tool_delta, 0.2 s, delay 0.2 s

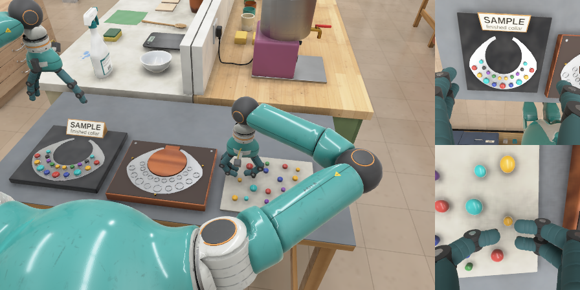R 73 724 667, 0 100 0, -98 0 20, 16, tips 0 -17 130, 12 16 130, -12 16 130. L -454 526 785, 0 100 0, 99 0 -15, 126, tips 0 75 145, 12 -74 147, -12 -74 147. Base. Camera 757, 0 67 74, 100 0 0

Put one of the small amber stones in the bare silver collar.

R500501522500500500501t500500500i500501501m500501501 L500500500 B500500500
